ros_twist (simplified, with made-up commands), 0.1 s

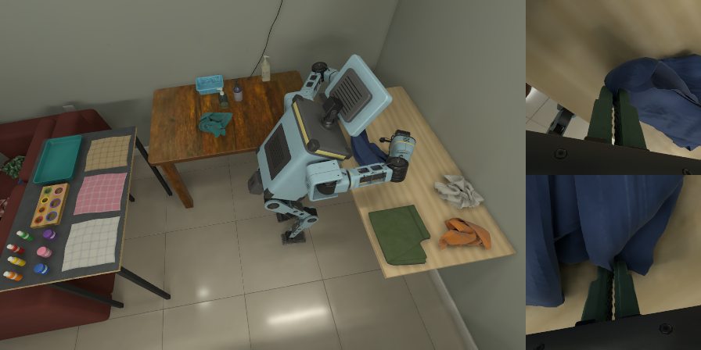R 578 -3 819, 1 1 -100, 48 88 1, 5. L 413 237 941, 10 -10 -99, 52 -84 14, 5. Base. Camera -301 -886 2207, 6 55 -83, 99 -16 -4

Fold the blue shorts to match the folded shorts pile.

right_twist: {linear: {x: -0.005, y: -0.010, z: 0.060}, angular: {x: -0.03, y: -0.03, z: -0.23}}
right_gripper: {position: 0.000}
left_twist: {linear: {x: 0.000, y: 0.000, z: 0.000}, angular: {x: 0.00, y: 0.00, z: 0.00}}
left_gripper: {position: 0.000}
cmd_vel: {linear: {x: 0.000, y: 0.000}, angular: {z: 0.00}}
